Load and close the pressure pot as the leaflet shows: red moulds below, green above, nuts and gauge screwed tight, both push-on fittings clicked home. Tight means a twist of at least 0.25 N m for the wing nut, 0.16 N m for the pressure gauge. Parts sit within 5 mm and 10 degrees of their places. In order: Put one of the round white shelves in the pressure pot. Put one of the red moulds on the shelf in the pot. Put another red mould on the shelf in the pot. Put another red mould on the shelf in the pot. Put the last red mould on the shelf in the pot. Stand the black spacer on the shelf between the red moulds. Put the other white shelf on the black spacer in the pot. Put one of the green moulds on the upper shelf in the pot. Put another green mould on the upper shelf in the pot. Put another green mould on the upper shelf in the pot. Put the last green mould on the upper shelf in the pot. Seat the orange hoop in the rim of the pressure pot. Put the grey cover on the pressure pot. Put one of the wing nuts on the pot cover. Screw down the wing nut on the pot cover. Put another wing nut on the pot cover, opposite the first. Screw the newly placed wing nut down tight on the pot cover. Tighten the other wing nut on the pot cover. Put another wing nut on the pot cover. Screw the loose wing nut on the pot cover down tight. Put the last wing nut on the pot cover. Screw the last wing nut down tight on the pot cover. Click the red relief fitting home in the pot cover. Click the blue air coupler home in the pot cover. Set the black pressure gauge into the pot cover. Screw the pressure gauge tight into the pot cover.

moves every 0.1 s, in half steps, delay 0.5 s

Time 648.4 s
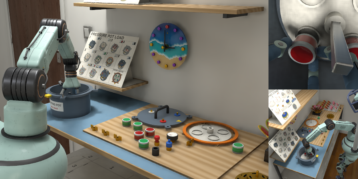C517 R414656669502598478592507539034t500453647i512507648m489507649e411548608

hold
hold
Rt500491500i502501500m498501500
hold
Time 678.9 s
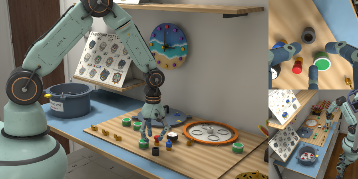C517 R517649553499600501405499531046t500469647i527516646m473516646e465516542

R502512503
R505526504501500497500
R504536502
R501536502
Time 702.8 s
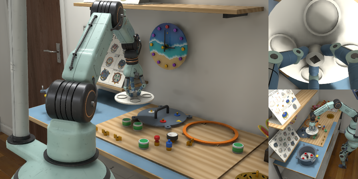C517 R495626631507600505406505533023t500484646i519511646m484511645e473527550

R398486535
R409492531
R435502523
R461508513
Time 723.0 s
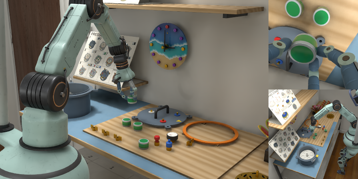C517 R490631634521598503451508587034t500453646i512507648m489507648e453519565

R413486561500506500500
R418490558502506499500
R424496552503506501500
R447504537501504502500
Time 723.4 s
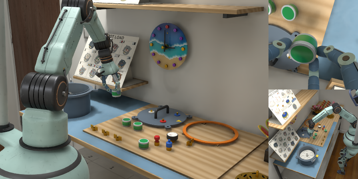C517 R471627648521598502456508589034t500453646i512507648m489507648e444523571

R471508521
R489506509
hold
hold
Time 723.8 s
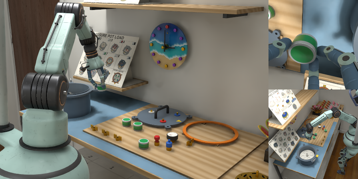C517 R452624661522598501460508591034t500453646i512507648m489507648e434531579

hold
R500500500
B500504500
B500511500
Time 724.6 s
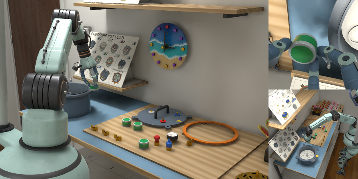C517 R444625666521598501462508592034t500453646i512507648m489507648e430536583

B500533500
B500532500
B500528500
B500525500
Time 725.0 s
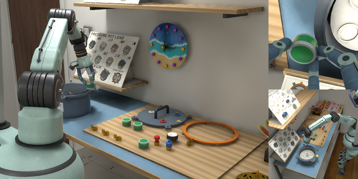C517 R437625672521598501462508592034t500453646i512507648m489507648e425536587

B500519500
B500512500
hold
hold
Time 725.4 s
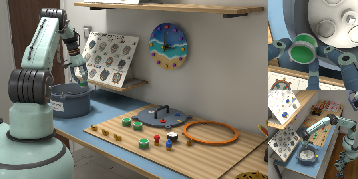C517 R427625682522598501462508592034t500453646i512507648m489507648e415536597

hold
hold
hold
hold
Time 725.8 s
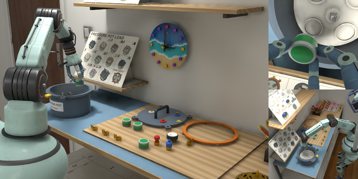C517 R421625687522598501462508592034t500453646i512507648m489507648e409537603

hold
R499518503
R498536505
R500540504
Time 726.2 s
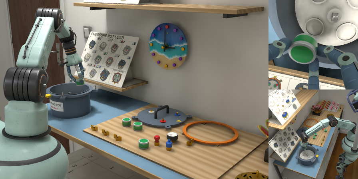C517 R422625686521598501462508592034t500453646i512507648m489507648e409536603

R501532502
R500518500
hold
hold
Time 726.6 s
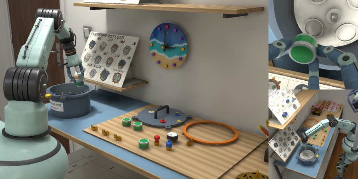C517 R422628687521598501462508592034t500453646i512507648m489507648e409537603

hold
R500512500500498500500
R500526500
R500538500
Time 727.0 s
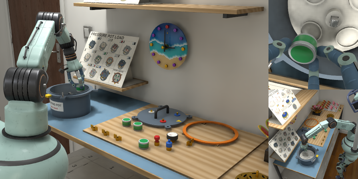C517 R422633687522598501462508592034t500453646i512507648m489507648e409541605

R499542503
R500536500
R500524500
R500518500
R500514500
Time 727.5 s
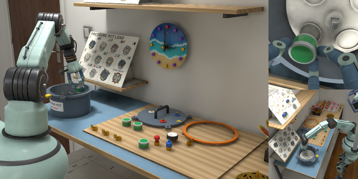C517 R422636687521598501461508592034t500453646i512507648m489507648e409542606

R500508500
hold
hold
hold
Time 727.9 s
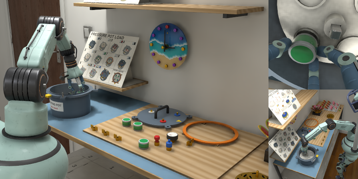C517 R422644687521598501461508592034t500453646i512507648m489507648e409545608

Rt500493500i502501500m498501500
Rt500491500
Rt500491500
Rt500497501i502501500m498501500
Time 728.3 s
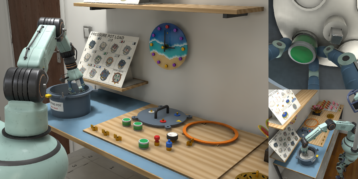C517 R422646687522598501461508592034t500453646i512507648m489507648e409547608

Rt500501501i502501500m497501500
Ri502501500
Rm497501500
Ri501501499
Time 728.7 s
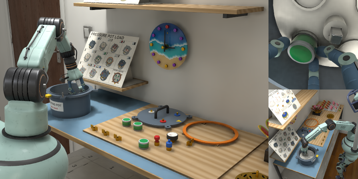C517 R422646687521598501461508592038t500448646i513507648m489508648e409547608

Rm499500499
Ri500500499
Ri499500499
Rm501499499
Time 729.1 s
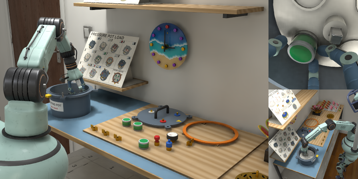C517 R422646687522598501461508592043t500445647i515508648m486509648e409547608

R500496500
R500480500
R502460499
R506434494500502500500
R514416488500504500500
R535422469500506500500
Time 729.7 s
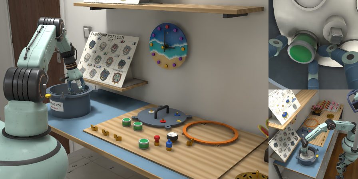C517 R422646687522598501461508592044t500446647i515509647m485509647e409547608

R557446451500508500500
R572474441498510501500
R578498435498512501500
R578514435500512500500
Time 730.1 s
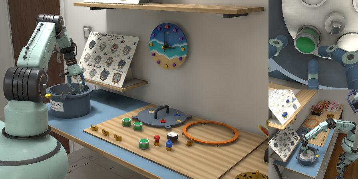C517 R422637687522598501461508592043t500446647i515509646m485508647e409542606

R578522435500512500500
R578526435497512499500
R578528435497512499500
R579530437500512500500
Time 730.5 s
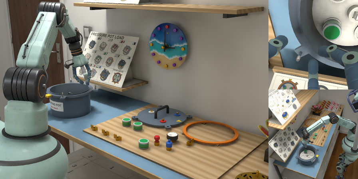C517 R434625677521598500467507594043t500446647i515509646m485508647e415529598

R577528438500512500500
R576530436499512498500
R575532437499512498500
R576536436500510500500
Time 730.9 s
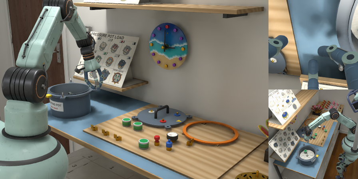C517 R450629663521598498475507597043t500446647i515509646m485508647e423523591

R574538440500510500500
R567544444499510498500
R553546456499506498500
R533540472499504498500
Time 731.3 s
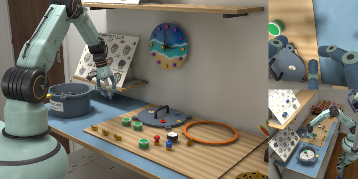C517 R467635649521598496484507598043t500446647i515509646m485508647e431521586

R515530487
R504516495500502500500
R502504499
hold
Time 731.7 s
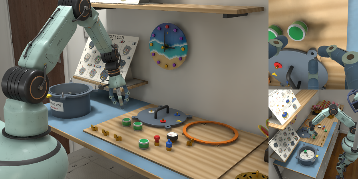C517 R483644636520598494492507599043t500446647i515509646m485508647e441523583

hold
R499514498
R497528495
R497538495
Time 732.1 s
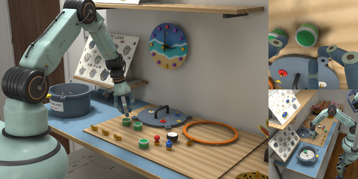C517 R488651632521598494494508600043t500446647i515509646m485508647e445526584

R498540497
R499532498
R500522500
hold
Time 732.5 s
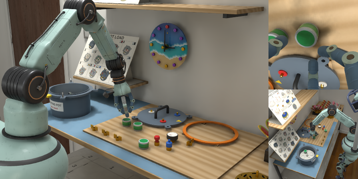C517 R488652632521598494495508600043t500446647i515509646m485508647e445526585

hold
R500500500
hold
Rt500507500i498498500m502499500
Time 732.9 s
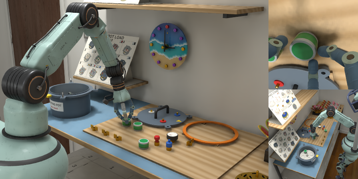C517 R488660631521598493495508600043t500446647i515509646m485508647e447531587

hold
Rt500506500m502499500
Ri498499500m502499500
Rt500502500i498499500m502499500
Rt500503500m502499500
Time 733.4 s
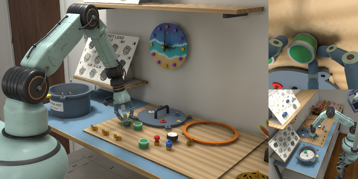C517 R488661631521598494495508600043t500446647i515509646m485508647e447532588

Rt500504499i498499500m502499500
Rt500505499i498498500
Rt500505499
Rm502498500
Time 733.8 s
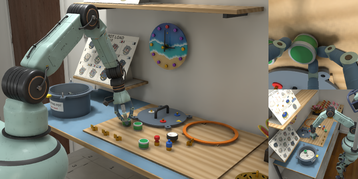C517 R488661631521598494495508600036t500452647i513507647m487507647e447532588

Rt500504500
hold
hold
hold
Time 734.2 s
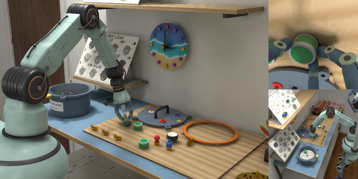C517 R488661631521598494495508600034t500453646i512508647m488507647e447532588

hold
R500502500
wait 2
R500482500500504500500
R497458502500508500500
R483430510501516502500
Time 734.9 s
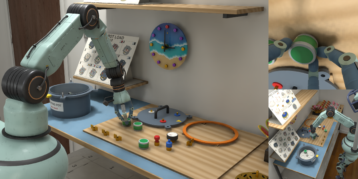C517 R488661631521598494495508600034t500454647i512508648m488507648e447531588

R464414518501526502500
R447418528501532502500
R431430537502536503500
R426448540502538503500
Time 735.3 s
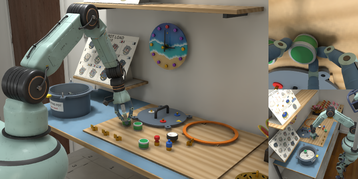C517 R488660631520598493496508600034t500454647i512508648m488507648e447531587

R425458542501538502500
R421466543499538503500
R421472543499536503500
R422476542499536503500
